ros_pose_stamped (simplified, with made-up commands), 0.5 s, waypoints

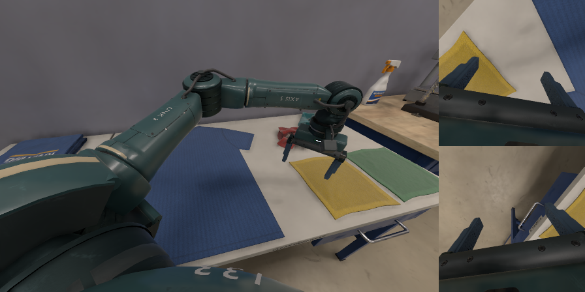R 473 -344 996, 0 0 -100, 0 100 0, 110. L 513 37 966, 0 0 -100, 0 100 0, 110. Base. Head 37 37. Camera 98 53 1285, 64 48 -60, 60 -80 0
right_pose: {position: {x: 0.4726, y: -0.3439, z: 0.9964}, orientation: {x: 0.000, y: 1.000, z: 0.000, w: 0.001}}
right_gripper: {position: 0.1100}
left_pose: {position: {x: 0.5135, y: 0.0366, z: 0.9658}, orientation: {x: 0.000, y: 1.000, z: 0.000, w: 0.001}}
left_gripper: {position: 0.1100}
base: {forward: 0.0000, left: 0.0000, turn_left: 0.000}
head: {pan: 0.649, tilt: 0.649}

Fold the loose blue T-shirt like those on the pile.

right_pose: {position: {x: 0.4676, y: -0.3335, z: 0.9951}, orientation: {x: 0.048, y: 0.999, z: 0.000, w: 0.000}}
left_pose: {position: {x: 0.5176, y: 0.0475, z: 0.9647}, orientation: {x: -0.052, y: 0.999, z: 0.000, w: 0.001}}
base: {forward: -0.0002, left: 0.0001, turn_left: 0.000}
